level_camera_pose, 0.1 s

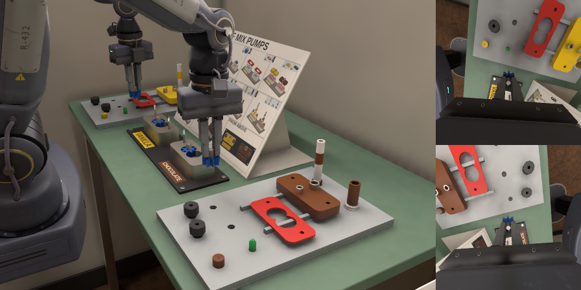R -18 338 707, 0 100 -1, -95 0 -30, 11. L -240 340 1128, 0 100 0, 78 0 62, 11. Base. Camera 439, 0 42 91, 100 1 0
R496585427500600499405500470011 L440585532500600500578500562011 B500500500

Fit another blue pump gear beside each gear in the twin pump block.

R492582438500600500403500477000 L448584521499600500574500567000
